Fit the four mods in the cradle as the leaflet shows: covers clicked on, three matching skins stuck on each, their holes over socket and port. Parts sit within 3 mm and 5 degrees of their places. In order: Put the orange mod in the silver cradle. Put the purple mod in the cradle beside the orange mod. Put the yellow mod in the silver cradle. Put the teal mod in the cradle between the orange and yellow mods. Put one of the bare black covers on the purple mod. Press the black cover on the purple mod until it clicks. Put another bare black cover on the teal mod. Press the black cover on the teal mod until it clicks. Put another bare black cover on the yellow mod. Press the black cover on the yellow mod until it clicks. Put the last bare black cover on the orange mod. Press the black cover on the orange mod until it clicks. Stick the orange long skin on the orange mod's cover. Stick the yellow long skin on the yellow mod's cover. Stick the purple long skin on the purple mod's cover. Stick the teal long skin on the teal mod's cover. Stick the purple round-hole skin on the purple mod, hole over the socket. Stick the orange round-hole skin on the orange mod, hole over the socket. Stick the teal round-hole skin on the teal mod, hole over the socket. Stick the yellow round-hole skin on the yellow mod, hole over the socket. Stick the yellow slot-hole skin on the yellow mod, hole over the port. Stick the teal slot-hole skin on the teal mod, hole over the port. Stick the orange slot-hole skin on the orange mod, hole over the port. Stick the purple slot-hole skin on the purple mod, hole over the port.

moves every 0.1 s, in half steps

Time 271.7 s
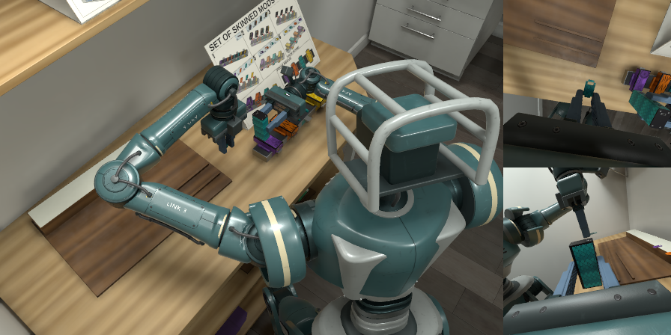C553 R496723453436503424424502564037e594731455 L476716432498600500566501575017e426678379

R496494491498492508500 L595442508498492500500
L592452519
L583472540500496498500
L570492555
L554506555e547486551
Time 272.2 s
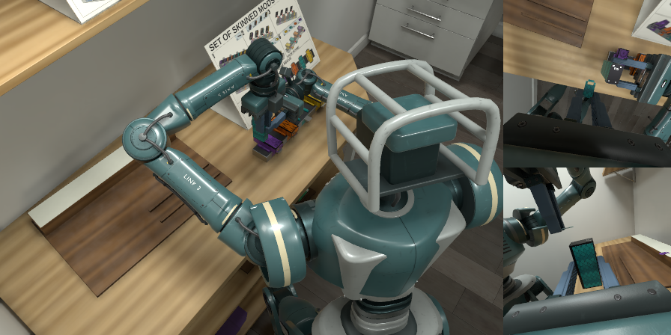C553 R496722452438500421421500562037e591731454 L498706439499600499562501578017e440668397

L539510543
L520506526
hold
hold
hold
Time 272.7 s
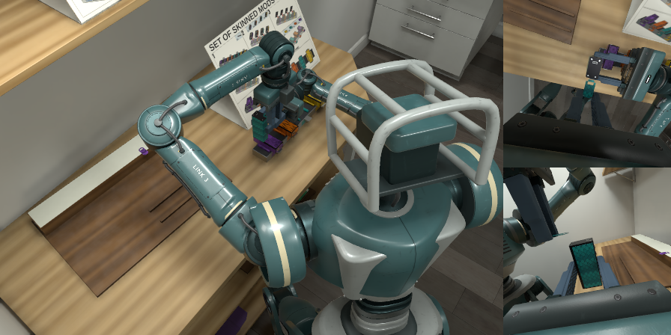C553 R496722452438500421421500562037e591731455 L504707446499600499562501578017e445667402

hold
L487504511500498498500
L474506522
L469510525500498498500
R500500500500500502500 L474512520
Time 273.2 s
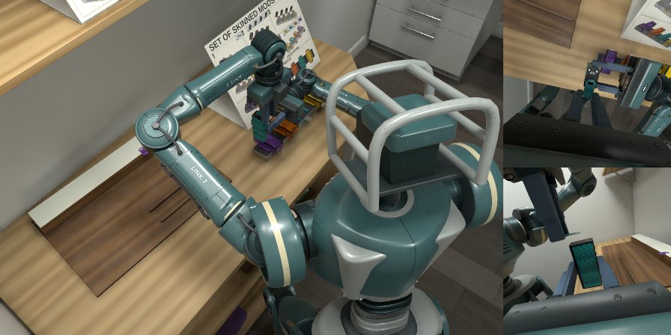C553 R496722452438500421421500562037e591731455 L499709449500600500561500579017e443669402

L485514511
L495514505
hold
L502502500
hold
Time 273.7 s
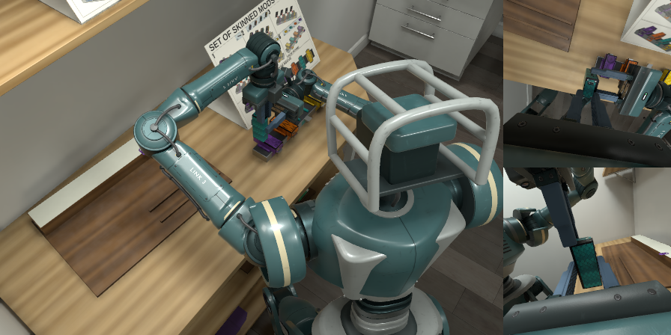C553 R496722452438500421421500562037e591731454 L497711451500600500561500579017e443670402

L500500500500500500507
L500500500
hold
hold
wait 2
L498494501
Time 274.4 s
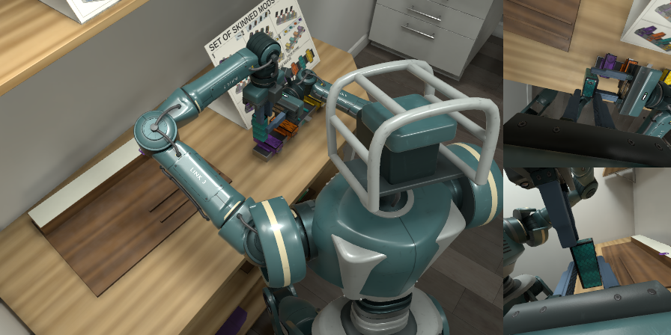C553 R496722452438500421421500562037e591731454 L497711451500600500561500579024e443670402

L493488504
L489490510
L487496511
hold
hold
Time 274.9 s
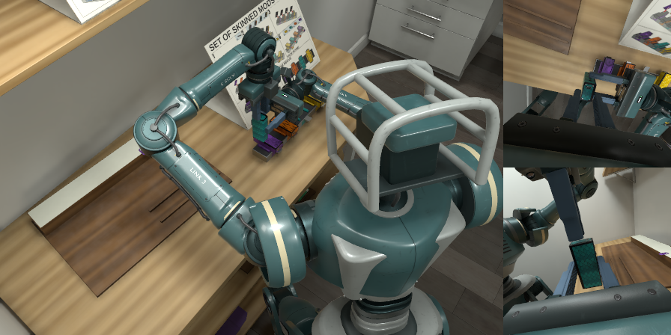C553 R496722452438500421421500562037e591731454 L495709452500600500561500579024e443670402

hold
L500500500500500500497
hold
hold
L500500500500500500497
hold
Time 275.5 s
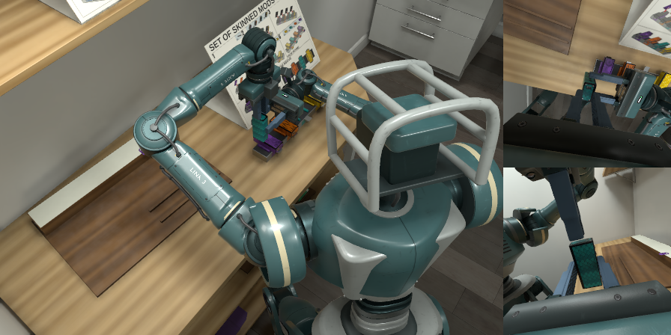C553 R496722452438500421421500562037e591731454 L495709452500600500561500579018e443670402

L500500500500500500497
hold
L500500500500500500497
hold
L500500500500500500497
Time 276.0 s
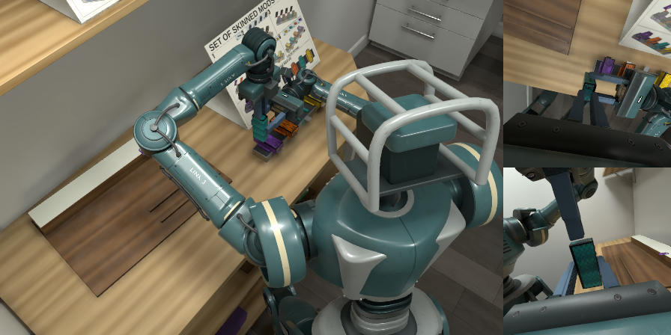C553 R496722452438500421421500562037e591731454 L495709453500600500561500579008e443670402

hold
L500500500500500500497
hold
hold
L500504500
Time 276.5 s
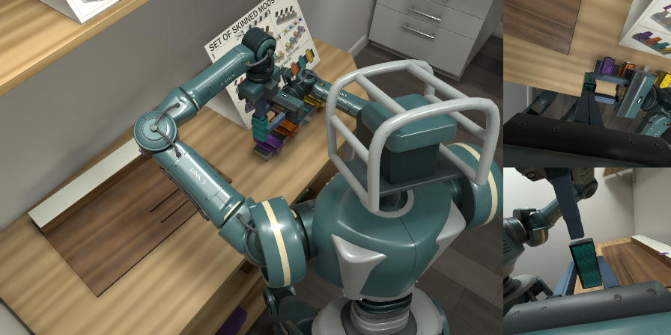C553 R496722452438500421421500562037e591731454 L495709453500600500561500579000e442670402

L500510500
L500516500
L500516500
R500498500500500500500 L500512500
hold
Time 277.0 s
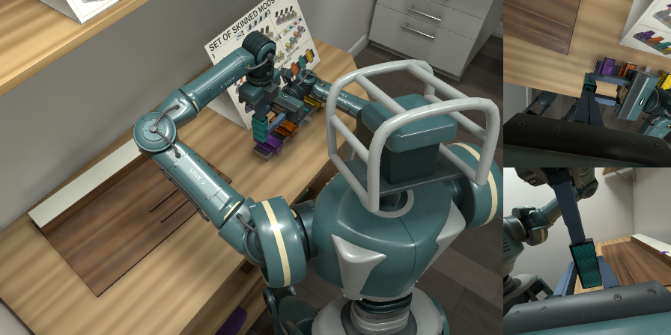C553 R496723452438501421421500562037e591731454 L495712453500600500561500579000e442671402

hold
L500490500
L497476497
L477478484
L452490471500500500524
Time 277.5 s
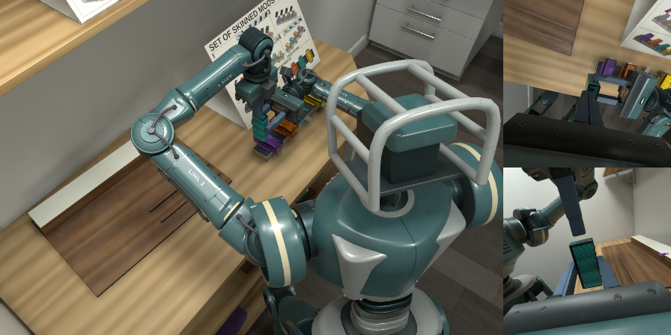C553 R496722452438500421421500562037e591731454 L492708450500600500561500579000e441670400

L425504469
L409516477502502500500
R502506507502506492500 L405532500
R506510516502512484500 L407546524500504500500
R512512526502516478500 L412552537e484526483
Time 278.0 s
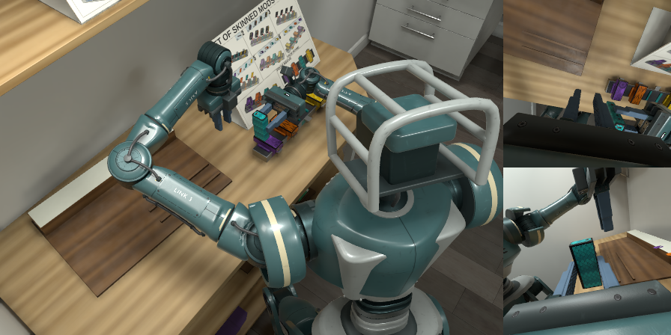C553 R496723454434505425425505566037e594730455 L468716450500600500563500578024e430678388

R513516528503520472500 L411554539500504500500
R513516530504522470500 L410554539502504500500
R515518531504522470500 L411554539502504500500
R514516533504520470500 L411552541502504500500
R517516531504520468500 L411552541500506502500
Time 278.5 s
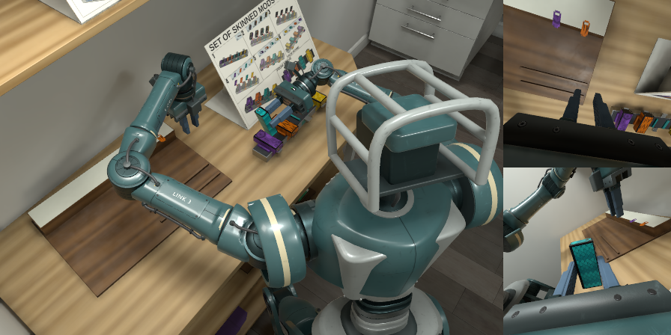C553 R500728462425527439443521580037e604725459 L444731460501600500566500575024e428685387

R517516531504522468500 L411554541
R517518531504522470500 L413556542502504500500
R517518531504522470500 L420558537502504500500
R519518532506522470500 L429560534502504500500
R519516532506522470500 L455556524
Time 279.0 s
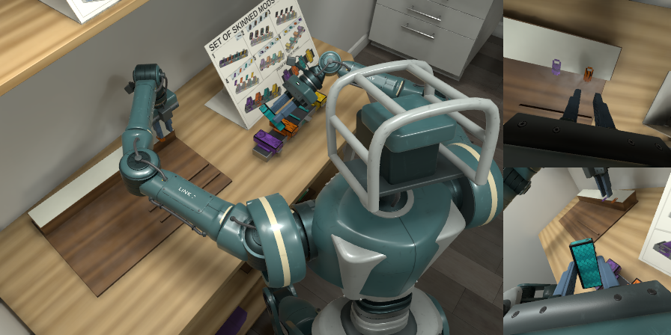C553 R505733471426551457469531590037e611716461 L422746468501600499568500573024e431691394

R519516532504522470500 L478546513
R519516532504522468500 L492528506
R521516532504522470500
R521514530504520470500
R521516530504520470500
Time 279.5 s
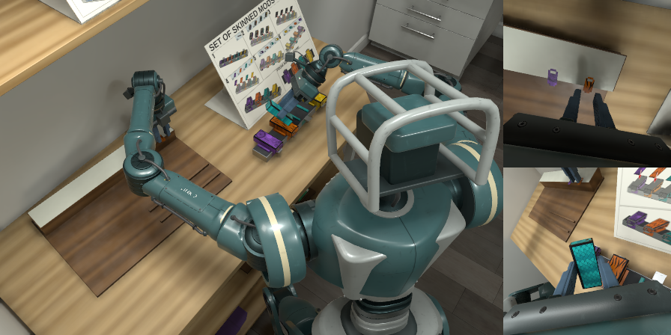C553 R510737479436572472496533594037e613706463 L421751470500600500569500573024e432694396

R521516530504522468500e491458504
R521516530504522468500e487458503
R521514530504522470500e484462504
R523514531504522470500
R523514531504522470500
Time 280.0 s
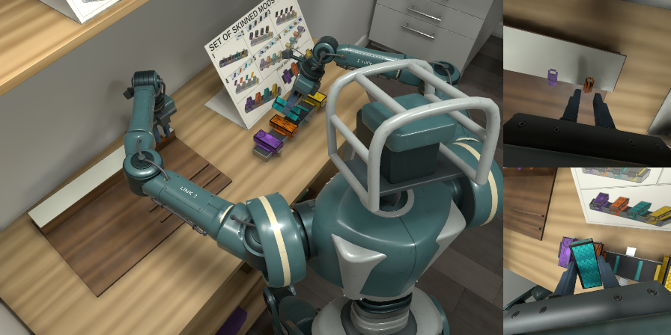C553 R516741487455588486525527593037e609696464 L421751470500600500569500573024e432694396

R524512529506522469500
R524512529506520469500
R524512529504520470500
R524514529504522470500
R524512529504522470500
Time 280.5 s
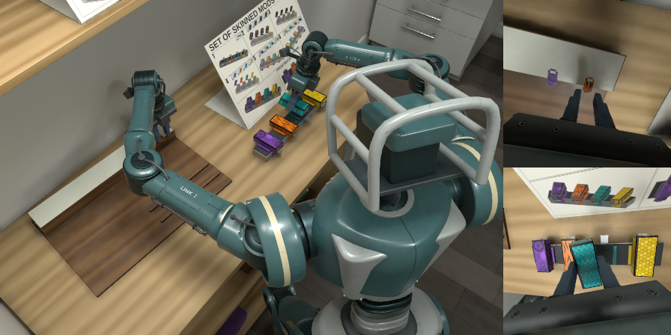C553 R523745495480598496549513586037e601690463 L421751470500600500569500573024e432694396

R524516527504522470500
R522520526504520470500
R518528519504514478500
R510532511503510486500
R505522505
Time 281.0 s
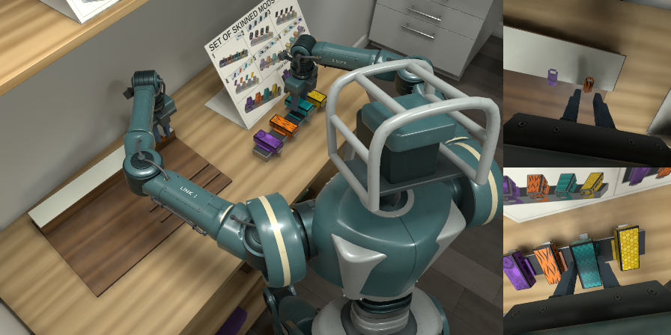C553 R527752500500600500562500579037e591690462 L421751470500600500569500573024e432694396

R501508502
hold
hold
hold
R500508500497500497500
R500516500494500492500
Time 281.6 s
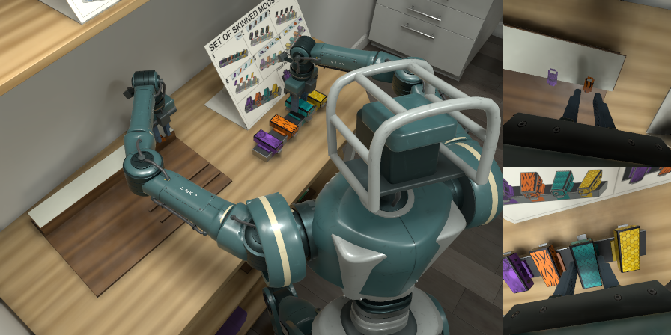C553 R527754500501600499562500579037e590691462 L421751470500600500569500573024e432694396

R500520498
R500518500499500496500
R502516500499500498500
R500514500
R498508501
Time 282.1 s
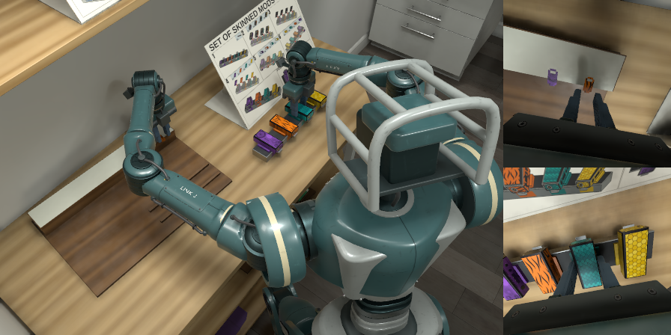C553 R527758500504600497562500579037e587694461 L421751470500600500569500573024e432694396

R495502503
R498502501501500502500
R500502500503500503500
R500502500503500505500
R500502500
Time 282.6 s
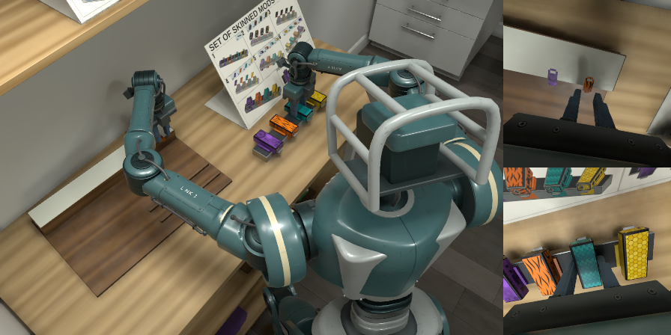C553 R527758501501600499562500579037e588694462 L421751470500600500569500573024e432694396

R500502500501500502500
R500502500503500503500
hold
hold
R500502500500500500513
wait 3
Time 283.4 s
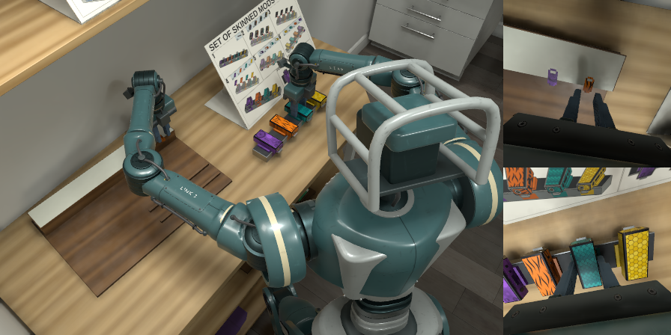C553 R527758501500600500562500579037e590693462 L421751470500600500569500573024e432694396

hold
hold
hold
hold
R500496500
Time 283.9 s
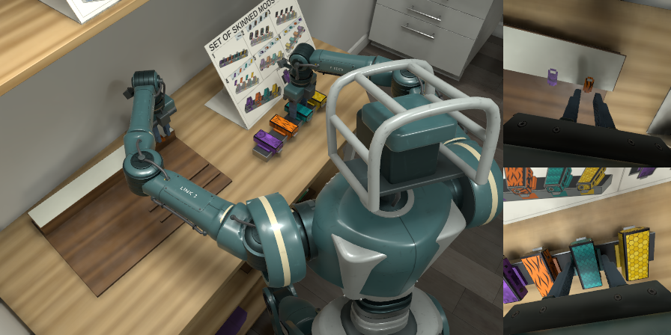C553 R527759501500600500562500579050e590694462 L421751470500600500569500573024e432694396

R500480500
R497462497
R485454480
R468456457
R454474439501500502500
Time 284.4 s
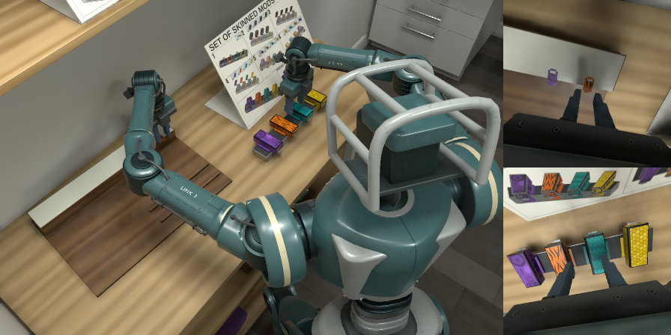C553 R522749494500600501562500579050e590689462 L421751470500600500569500573024e432694396

R451496434
R461514449
R473520468
R487514484
hold
